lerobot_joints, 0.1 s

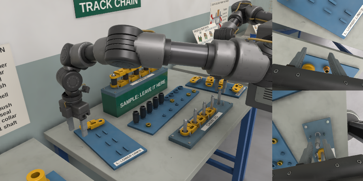R joints 98 29 -115 131 -69 -8 96, 389 -203 106, 1 1 -100, -100 -5 -1, 28. L joints 106 44 -133 57 -68 27 21, 587 554 160, 0 0 -100, -99 -13 0, 62. Torso joints 806. Base. Camera -112 947 667, 64 -65 -42, -73 -68 -4
{"right_j1.pos": 98.0, "right_j2.pos": 29.3, "right_j3.pos": -114.8, "right_j4.pos": 131.2, "right_j5.pos": -69.3, "right_j6.pos": -8.5, "right_j7.pos": 96.1, "right_grip.pos": 26, "left_j1.pos": 106.0, "left_j2.pos": 44.2, "left_j3.pos": -133.1, "left_j4.pos": 57.1, "left_j5.pos": -68.3, "left_j6.pos": 26.5, "left_j7.pos": 21.2, "left_grip.pos": 56, "t1.pos": 805.7, "forward.pos": 0.0, "left.pos": 0.0, "turn_left.pos": 0.0}

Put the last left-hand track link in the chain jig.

{"right_j1.pos": 102.5, "right_j2.pos": 28.3, "right_j3.pos": -113.0, "right_j4.pos": 131.8, "right_j5.pos": -69.8, "right_j6.pos": -3.1, "right_j7.pos": 97.5, "right_grip.pos": 26, "left_j1.pos": 106.0, "left_j2.pos": 44.1, "left_j3.pos": -133.2, "left_j4.pos": 56.9, "left_j5.pos": -68.3, "left_j6.pos": 26.7, "left_j7.pos": 21.0, "left_grip.pos": 56, "t1.pos": 804.8, "forward.pos": 0.2, "left.pos": 0.0, "turn_left.pos": 0.0}
